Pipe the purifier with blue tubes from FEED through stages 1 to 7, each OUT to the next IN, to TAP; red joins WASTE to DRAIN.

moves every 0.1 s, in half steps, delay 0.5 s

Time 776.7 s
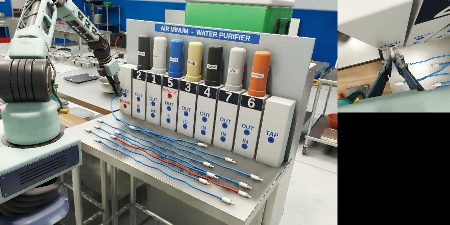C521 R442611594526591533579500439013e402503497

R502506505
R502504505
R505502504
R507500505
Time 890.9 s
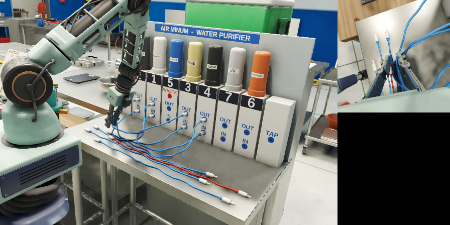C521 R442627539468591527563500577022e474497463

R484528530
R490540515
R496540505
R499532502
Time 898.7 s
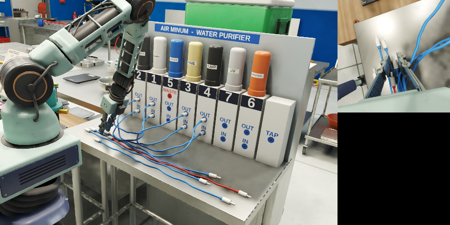C521 R435636541465589529564500577023e475504469

hold
R507508494499498497500
R509508493499496497477
hold
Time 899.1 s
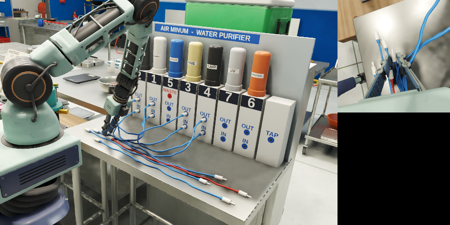C521 R439636538465589529563500577022e478504465

R508508497
hold
hold
hold
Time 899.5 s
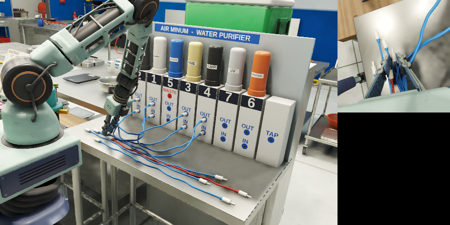C521 R439636537465589528563500578022e478504465

hold
hold
R506486496498510499500
R505460493498520499500
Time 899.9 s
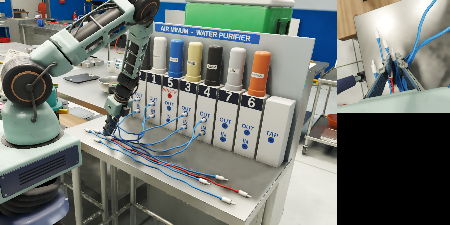C521 R440636537465590528562500578014e478504464

R499434485501528498500
R499422474500534500500
R501424460500536500500
R502432449499536502500
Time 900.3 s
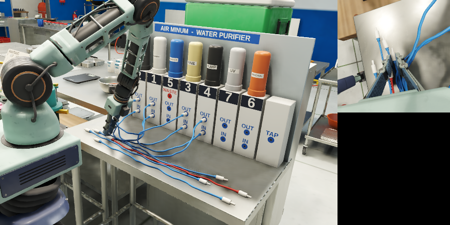C521 R440636537465590528563500578013e478504464

R508438447499536502500
R518444449497536501500
R532456457497536501500
R545468468498536499500
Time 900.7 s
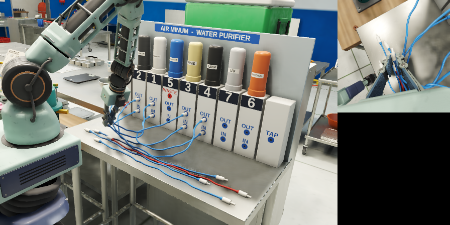C521 R440622533473590535579500562013e470491457

R564478480500536500500
R576486491500536500500
R581490506500538500500
R576494519498536499500
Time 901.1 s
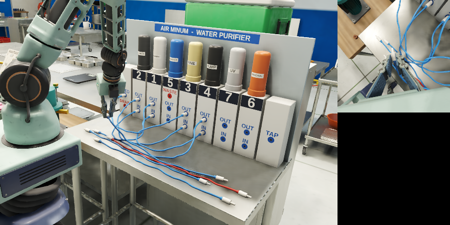C521 R443608521483590540592500538013e458476443

R571494534498536499500
R571496545501536498500
R568498552501538498500
R566500558499538497500
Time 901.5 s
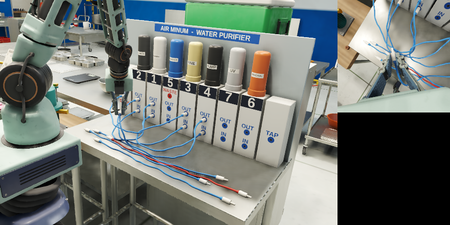C521 R458604518494590543599501511013e452471435

R563504559499538497500
R559510557501536498500
R554528553501536498500
R546544548501536498500
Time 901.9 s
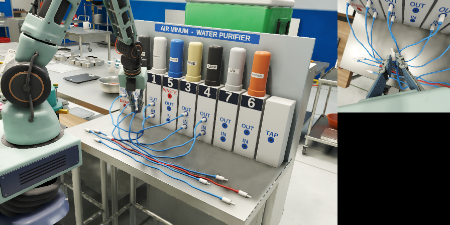C521 R473603526506590543599501484013e449471442

R536554540501532498500
R528552532501526498500
R520550525500514500500
R518548520
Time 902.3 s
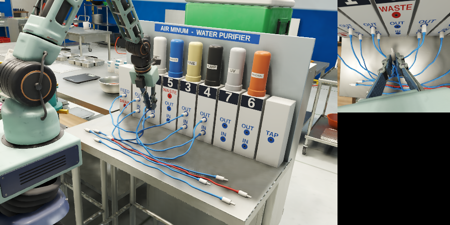C521 R486605538517591539591501458013e445475458

R517544517
R513538516
R505522510
hold
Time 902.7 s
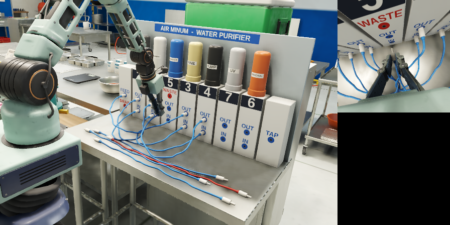C521 R493615546525591534580500440013e442484475

hold
hold
hold
hold
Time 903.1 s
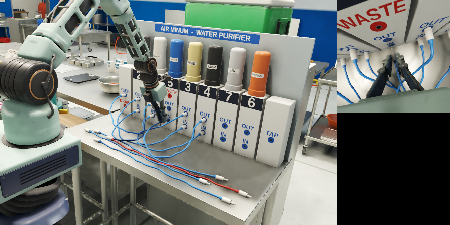C521 R497625550525591533579500439013e446492481

R501500498
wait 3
R503504503498498499500
R508508507498496499500
R507510509500496500500
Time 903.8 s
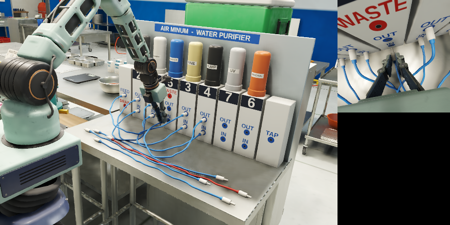C521 R497625550526591534579500439013e447493482

R506506507
R504502506
R502502505
R504502506
R506500507
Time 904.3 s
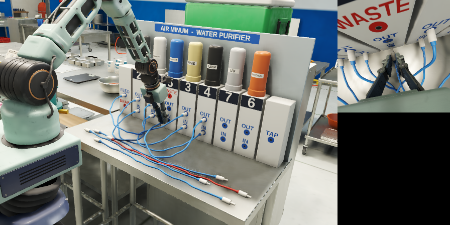C521 R498626551525591533580500440013e447494483

R505498508
R507498509503500499500
R509498510503500497500
R510498513
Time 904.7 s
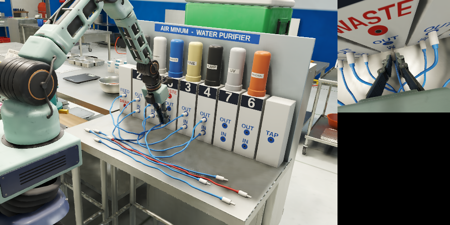C521 R499627552525591534581500441013e449495483

hold
hold
hold
R513496516505500498500
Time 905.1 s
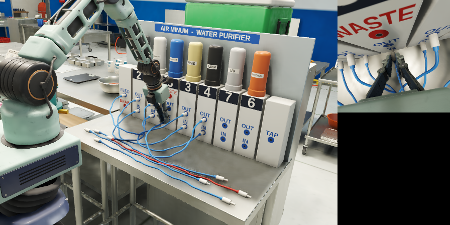C521 R499627553524591534581500441013e449496483

R517494522506500496500
R520492525507500494500
R524490531509500493500
R529488535512500492500
R533486541513500490500
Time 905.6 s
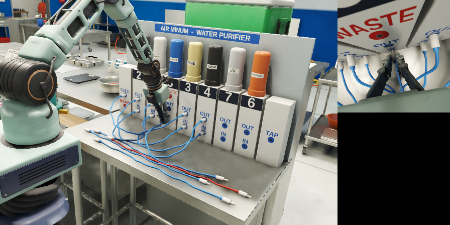C521 R500627553525591534581500441013e449496484

hold
hold
R521490528509502493500
R514492518506502496500
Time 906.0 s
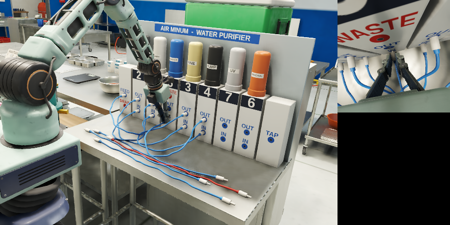C521 R500627554525591534581500441013e450497484

R506496507503500499500
R498498499500500500500
R497498497
hold
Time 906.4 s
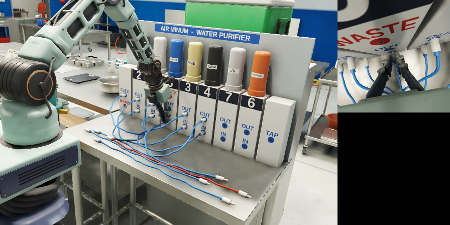C521 R501627555525591534581500441013e450497484

hold
hold
R499498497500500500510
R499498497500500500508
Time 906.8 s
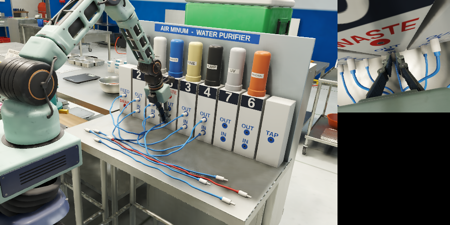C521 R501627555525591534580500441013e449497484

hold
hold
R500502500
R498506499500502500500
R498508499500504500500
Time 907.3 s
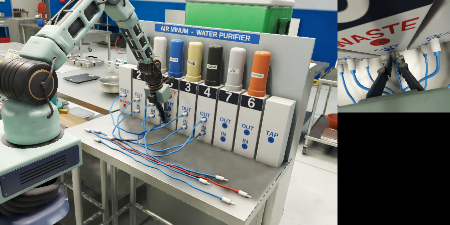C521 R501627555525591534580500441016e449497484

R499506497
R501502498500502500500
hold
hold
R500502500500500500479
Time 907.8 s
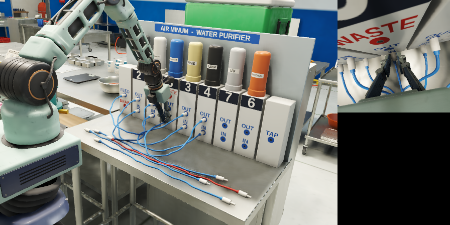C521 R501627555525591534580500440021e449497484

hold
hold
hold
hold
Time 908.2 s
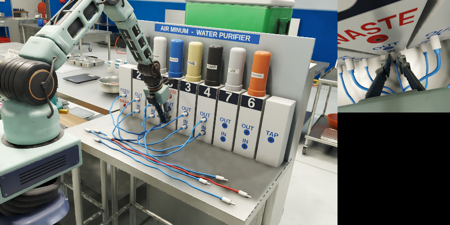C521 R501628554526591533579500439021e448497485

hold
hold
hold
R503496503503500499500
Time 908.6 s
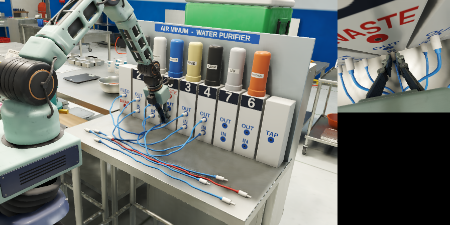C521 R501628554526591533579500439014e449497485

R507494509503500497500
R510494513504500495500
R513492516506500496500
R516488519
R517486522506500496500
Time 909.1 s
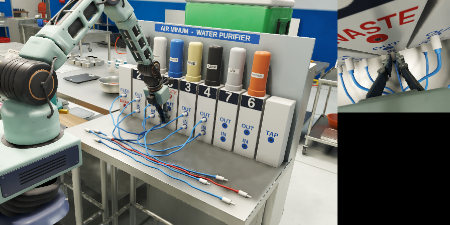C521 R501628554526591533579500439013e449497485

R517488522507500494500
R519490522
R518492524
R520494525
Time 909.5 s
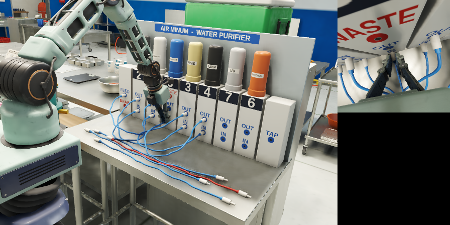C521 R501628554526591534579500439013e449498485

R520492525509500493500
R521490528
R524486531
R527482534509500493500
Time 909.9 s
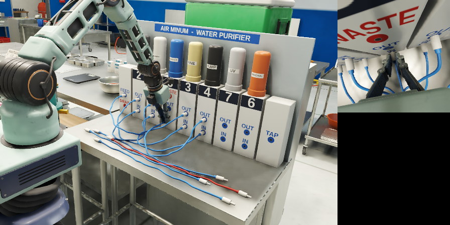C521 R501628554526591533579500439013e449498485

R530484538512500492500
R532484540
R532484540513500490500
R529484535
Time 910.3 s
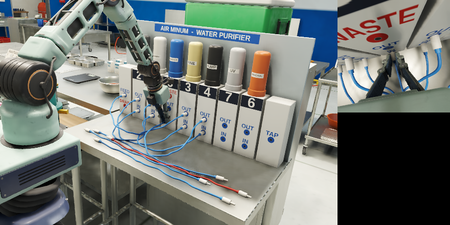C521 R501628555526591534579500439013e449498485

R523488528509500493500
R514492518505500498500
R507496509503500499500
R500498500500500500500
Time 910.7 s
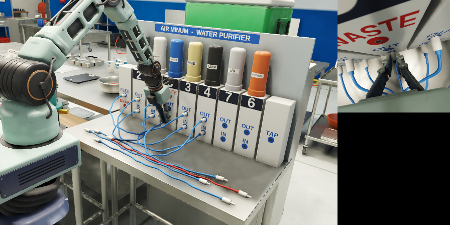C521 R501628555526591534579500439013e449498486

R499498497
hold
R499498497
hold
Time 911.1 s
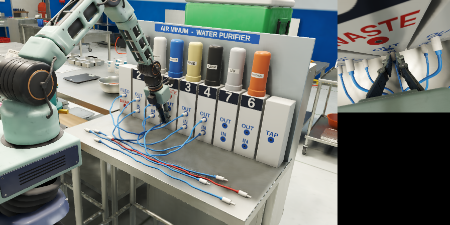C521 R501628555526591534579500439013e449498485

R497498497500500500513
R499498497
hold
hold
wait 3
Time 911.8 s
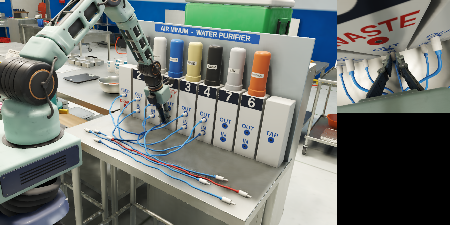C521 R501628555526591534579500439013e449498485

hold
R498496499
R494476493
R488454487500500500496
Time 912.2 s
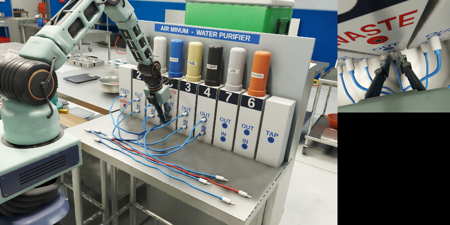C521 R501628555526591534579500439026e449497485

R482442485500498500500
R476444484500494500500
R469450486500482500500
R465454486500470500500
R460456487502464501500
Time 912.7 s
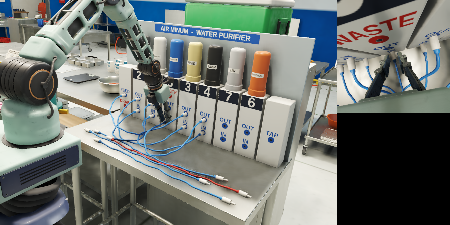C521 R500626554526591533579500439026e448496484

R455458489502462501500
R453464488502462501500
R451472489501462503500
R451482489501462503500
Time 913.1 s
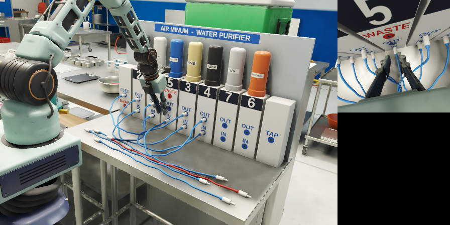C521 R495614551524590535583500444022e445486476

R448488490502462501500
R446496490502462501500
R443504491501462503500
R442512490501462503500
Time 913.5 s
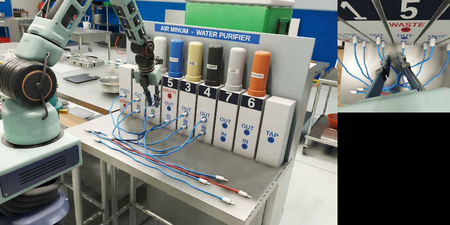C521 R486605548513590542595500469022e449479463

R441516492502462501500
R441518492502462501500
R441518492501462503500
R442520490501462503500
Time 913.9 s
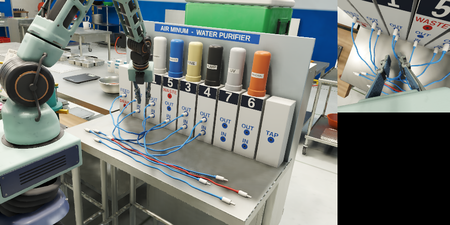C521 R475602546501589545600501497022e454478454

R442518490502464501500
R441518492502464501500
R441518492502464501500e519520512
R443522493501462503500e519524516
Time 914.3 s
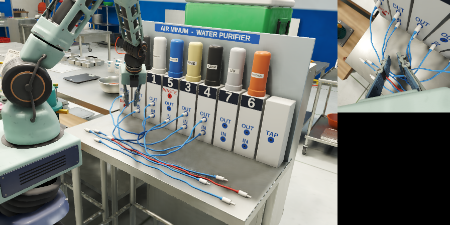C521 R462605544488589544597501525022e461480451

R445524493501462503500e522530519
R450530496502464501500e525536523
R455538493502464501500e528540528
R459546495502464501500e528546532
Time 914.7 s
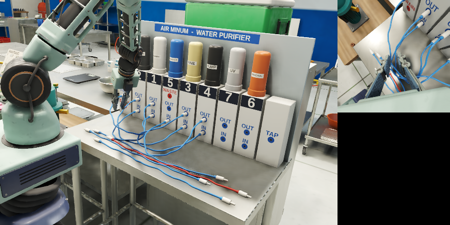C521 R449609542476588540586501550022e467484451

R469548497502468501500
R479546498500480500500
R490542498500492500500
R496526499
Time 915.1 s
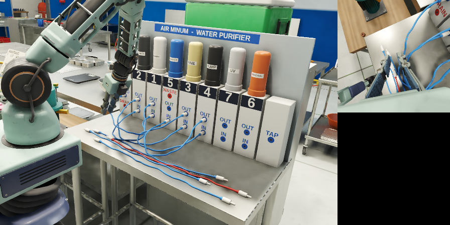C521 R437614541465588533569501572022e471490455

hold
hold
R500500500
R500504500500500500496
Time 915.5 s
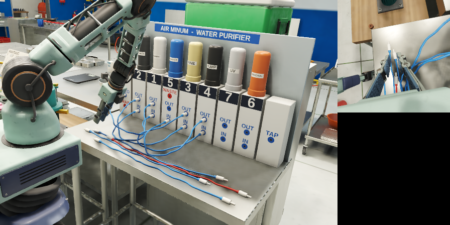C521 R430624540457587525551500586022e476500462

R499516504498502495500
R498530506497504492500
R497534507497506492500
R498530506496504494500
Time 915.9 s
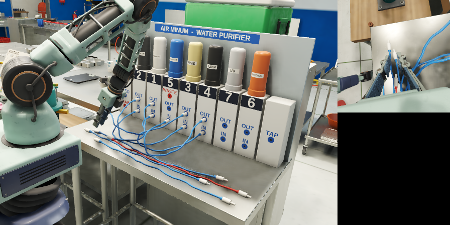C521 R429627540457587525551500586022e477502464

R496524505
R495520502
R499512502
hold
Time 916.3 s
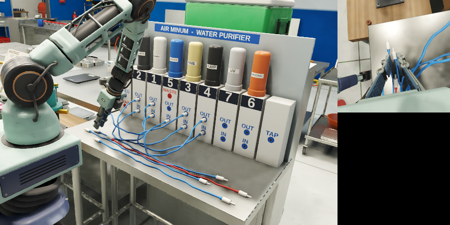C521 R429631540460589524552500586018e475503467

R500506500500502500482
hold
hold
R501506503
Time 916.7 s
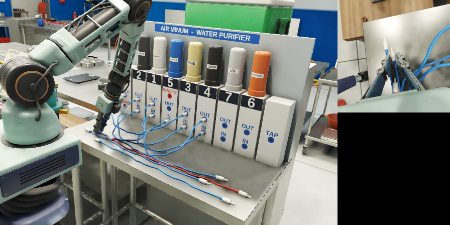C521 R428636541463590523553500585018e472505472

hold
hold
hold
hold
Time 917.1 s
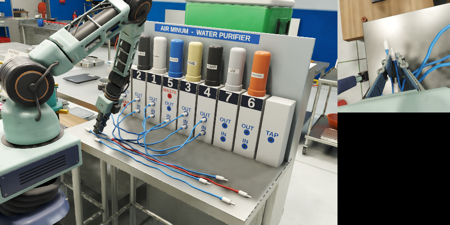C521 R428637541463590523554501584014e472505472

R507478509
R513450516
R523428518500502500500
R532420517500506500500
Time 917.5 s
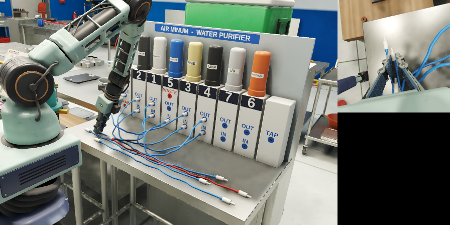C521 R428637541463590523554501584013e472505472

R547416518500512500500
R556416517500514500500
R563420516500516500500
R568426513500520500500
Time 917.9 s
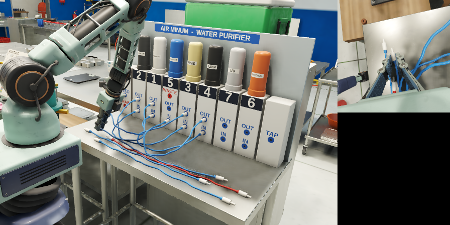C521 R430632543463590523554500584013e472502470

R565444508499524502500
R561460504500528500500
R548476499500532500500
R537484497500534500500
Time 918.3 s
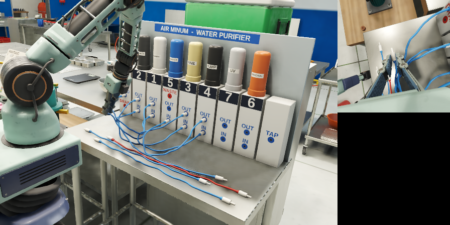C521 R439614546465590526560500580013e470493461

R533492498501536498500
R534494496499538497500
R534496494498538499500
R534496494500538500500
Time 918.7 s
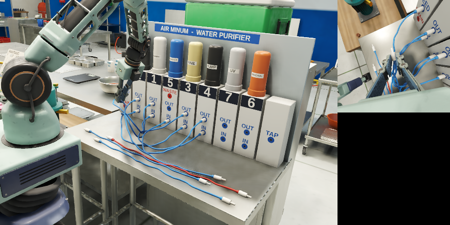C521 R453601548470590532573501568013e468487454

R539498494500538500500
R537500493498536499500
R537500493498536499500
R536500495501538498500
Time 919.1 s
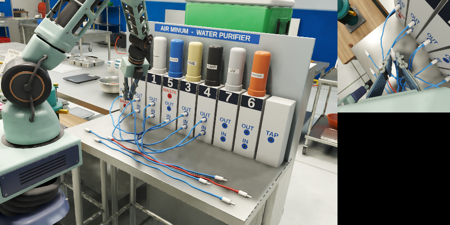C521 R461598548480590539589500546013e463482451

R538500496501538498500
R538500496498538499500
R537502497498536499500
R537502499500536500500
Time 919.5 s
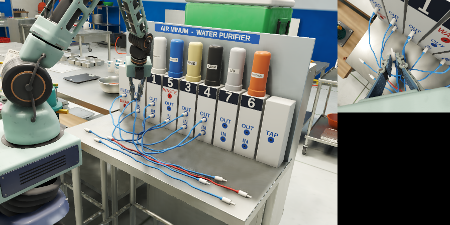C521 R469598546491590542598501519013e458478451

R537504499500538500500
R539504500498538499500
R535506503499536497500
R535510505501538498500
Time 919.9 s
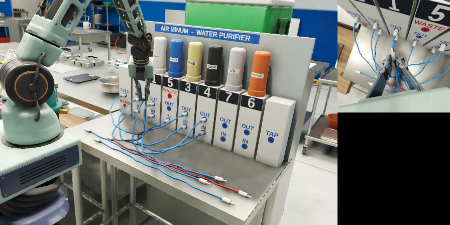C521 R477598545504590543600500491013e451476454

R530512505500536500500
R526516506498530499500
R526524510499518497500
R527536515
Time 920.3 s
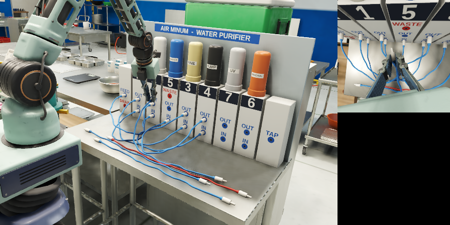C521 R485599545515591540593501464013e445476460

R523540518
R515538517
R507522509
hold
